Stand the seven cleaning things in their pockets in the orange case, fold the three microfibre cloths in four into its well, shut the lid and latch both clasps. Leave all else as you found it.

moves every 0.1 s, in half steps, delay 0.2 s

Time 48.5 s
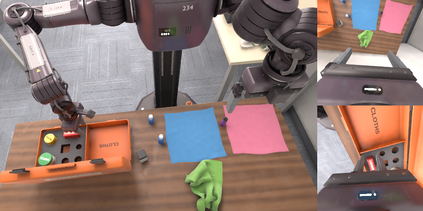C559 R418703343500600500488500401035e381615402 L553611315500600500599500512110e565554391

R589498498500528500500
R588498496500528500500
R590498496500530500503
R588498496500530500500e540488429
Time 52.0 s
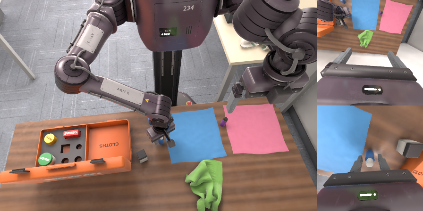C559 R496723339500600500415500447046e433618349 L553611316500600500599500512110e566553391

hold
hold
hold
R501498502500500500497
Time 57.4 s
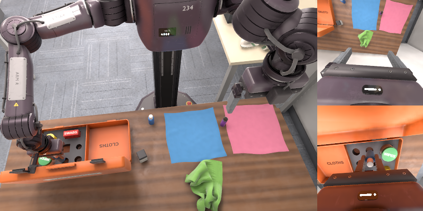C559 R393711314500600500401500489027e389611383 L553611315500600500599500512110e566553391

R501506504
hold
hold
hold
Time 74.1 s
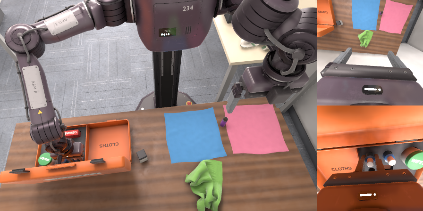C559 R407722316500600500401500488027e392615379 L553611316500600500599500512110e565554391

R502498501
hold
hold
hold
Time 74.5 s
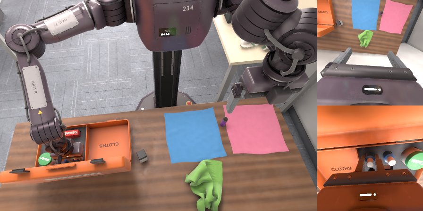C559 R407722316500600500401500488027e392615379 L553611315500600500599500512110e565554391

R501498504500500500507
hold
hold
hold
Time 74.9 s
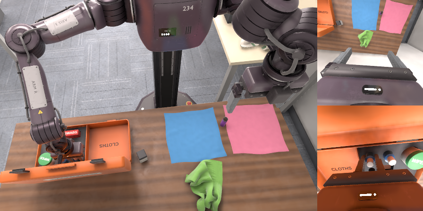C559 R407722316500600500401500488027e392615379 L553611316500600500599500512110e565554391

hold
hold
R502490501
R502480501
R501466502
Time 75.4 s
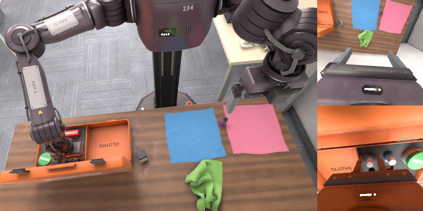C559 R407722316500600500401500488034e392614379 L553611315500600500599500512110e565554391

R501456502
R501450504
R503450503
R511452503
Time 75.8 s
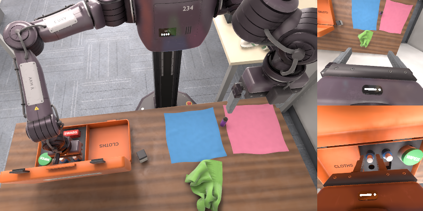C559 R407714316500600500401500488034e390612382 L553611316500600500599500512110e565554391

R522458504498498499503
R542472503493494498500
R564484505491492498505
R578492505489490497500e501494498
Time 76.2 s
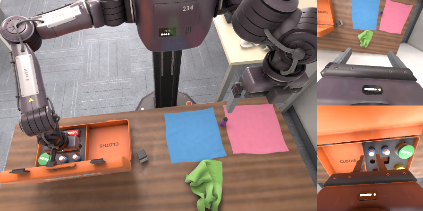C559 R410704316501600498401501487034e388611385 L553611315500600500599500512110e565554391

R586496503486488495507e504494493
R588498505486488495500
R587498507486488495500
R586498505486488495500
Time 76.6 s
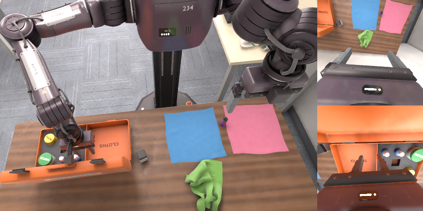C559 R428703317504599489402502479041e389610384 L553611316500600500599500512110e566553391

R588498505486488495504
R588498505487488497500e517496472
R588496505487488497500e522494467
R586496505486488495500e524496466
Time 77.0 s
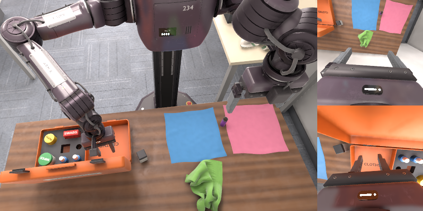C559 R447703318508598479405502470045e392610379 L553611316500600500599500512110e565554391

R587498507486488495505
R581500507487490497500
R572504505489490497500
R551516503493492496500
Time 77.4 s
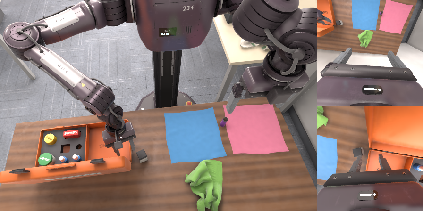C559 R466703319513595471408501461050e398610372 L553611316500600500599500512110e566554391

R528528505495496497500
R511534503
R505538503e512512484
R501540502e511512489
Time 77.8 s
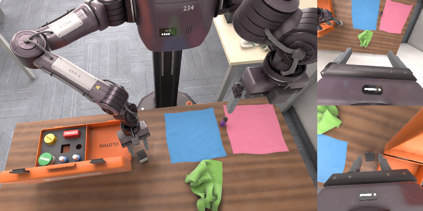C559 R476708319516593466410500457050e401613368 L553611315500600500599500512110e565554391

R501540502e512514490
R501538504
R501534504
R501526502
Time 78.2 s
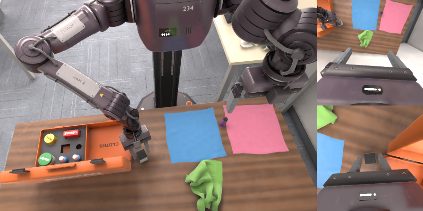C559 R476717319516593466410500457050e403616366 L553611315500600500599500512110e565554391

R502514501
R501506502
hold
hold
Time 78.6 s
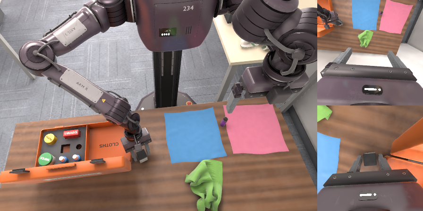C559 R476722319516593466410500457050e404618365 L553611315500600500599500512110e565554391

hold
R502498501500500500497
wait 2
R501498504
hold
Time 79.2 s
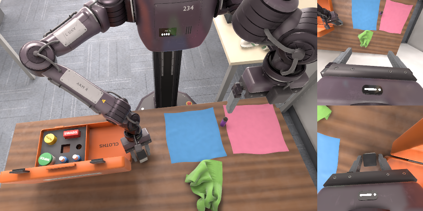C559 R476723319516593466410500457050e404618365 L553611316500600500599500512110e565554391

R501498502500500500497
hold
R502498501498500501497
hold
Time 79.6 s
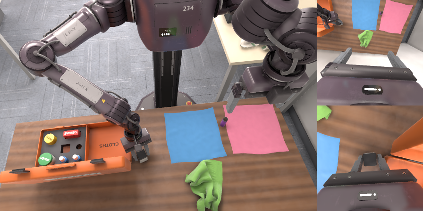C559 R476723319517593467410501457044e404618365 L553611316500600500599500512110e565554391

R501498504500500500497
hold
R501498502500500500497
hold
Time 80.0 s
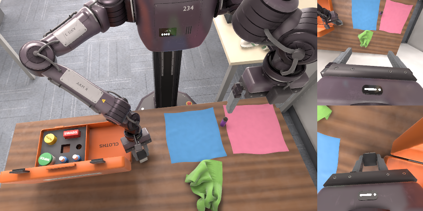C559 R476723319517593466410500457038e404618365 L553611316500600500599500512110e565554391

R502498501501500502497
hold
hold
R501498502
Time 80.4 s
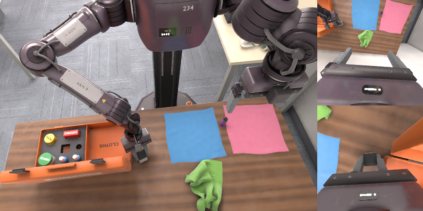C559 R476723319516593466410500457036e404618365 L553611316500600500599500512110e565554391

hold
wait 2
R501490502
R501478502
R502460501
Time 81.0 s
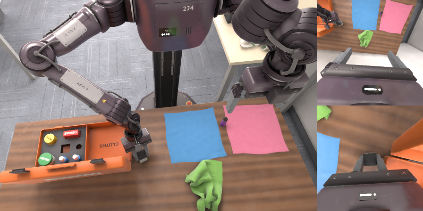C559 R476722319516593466410500457036e404618365 L553611315500600500599500512110e565554391

R503448503
R501440504
R501438502e494472508
R495440504e491474511
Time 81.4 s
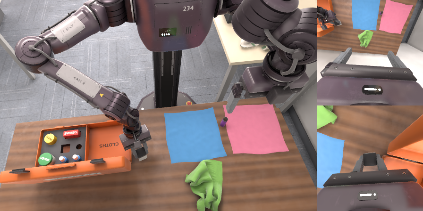C559 R476711319516593466410500457036e402614367 L553611316500600500599500512110e565554391

R487448506500502500500e484478519
R468462513500504500500
R445476517500506500500
R429490522500510500500
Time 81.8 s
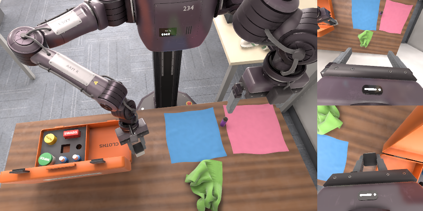C559 R472700320516593466409500458036e397610372 L553611315500600500599500512110e565554391

R420498524500512500500
R414498520500510500500
R414498511500508500500
R415498507500508500500
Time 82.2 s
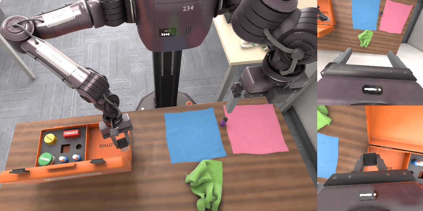C559 R454699324513593465406501465036e386612389 L553611316500600500599500512110e565554391

R413500507498510501500
R413500507498510501500
R412498506501510502500
R412498506501510502500
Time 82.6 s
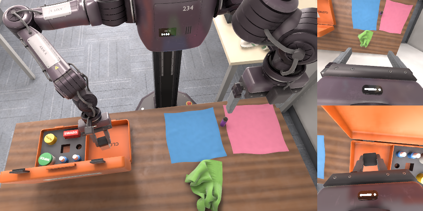C559 R434699325511592464404501472036e380616406 L553611316500600500599500512110e565554391

R412500506500510500500
R412498506500508500500e500514544
R412498506500508500500e500518537
R415498507500510500500
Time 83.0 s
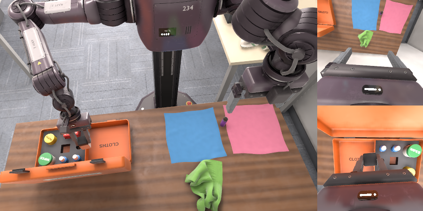C559 R414699326509593463402501479036e379619419 L553611316500600500599500512110e565554391

R417500506501510502500
R427504506501508502500
R441512506501506502500
R466524503498504501500
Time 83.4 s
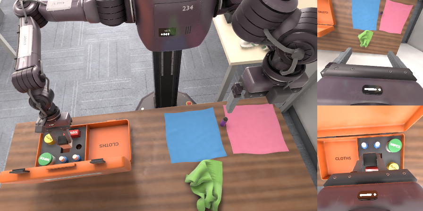C559 R395700327506593463401501485036e379621425 L553611316500600500599500512110e565554391

R488534501
R498536501
R501534502
R501528504
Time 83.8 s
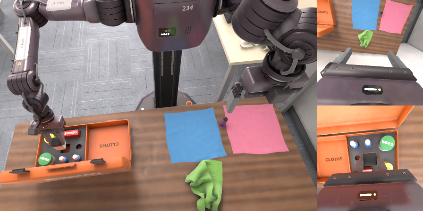C559 R390707327505593463401501487036e379620424 L553611316500600500599500512110e565554391

R503516503
R503506503
hold
hold
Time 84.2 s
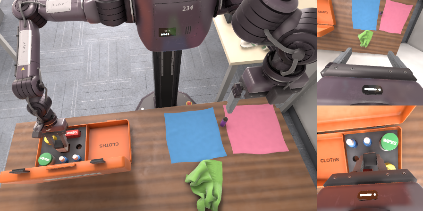C559 R390712327505593463401500487036e379620423 L553611316500600500599500512110e565554391

hold
R503502503
R504506505
R504508505501500502500
R503508503
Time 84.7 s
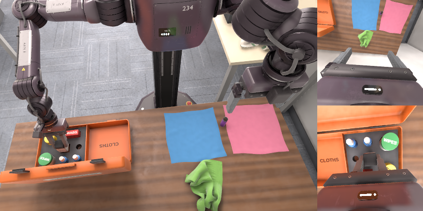C559 R391713327505593462401500487036e379620423 L553611316500600500599500512110e565554391

R501508502
R501508502
R501508504
R501510504
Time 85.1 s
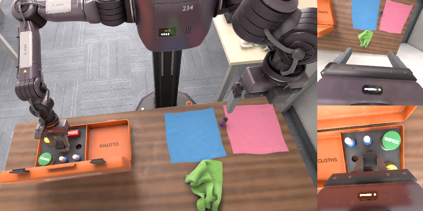C559 R391715327505593463401500487036e379619421 L553611316500600500599500512110e565554391

R501508502
R502508501
R502508501
R501508502
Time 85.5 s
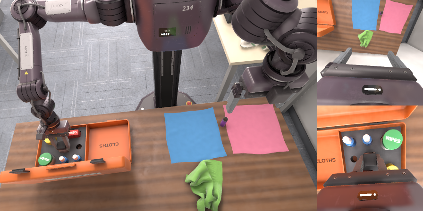C559 R391718328505593463401500487036e379619420 L553611316500600500599500512110e565554391

R501508504
R503508503
R502508501
R502508501
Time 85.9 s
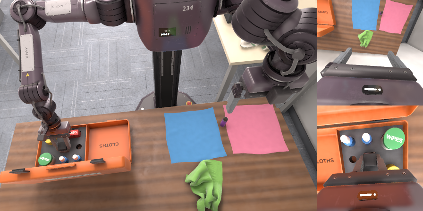C559 R391720328505593463401500487036e379619419 L553611316500600500599500512110e565554391

R501498502
hold
hold
hold
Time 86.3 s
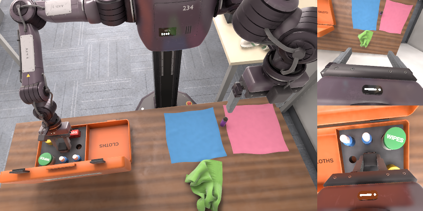C559 R391721327505593463401500487036e379619419 L553611316500600500599500512110e565554391

hold
hold
R503498503500500500507
hold
R501498504
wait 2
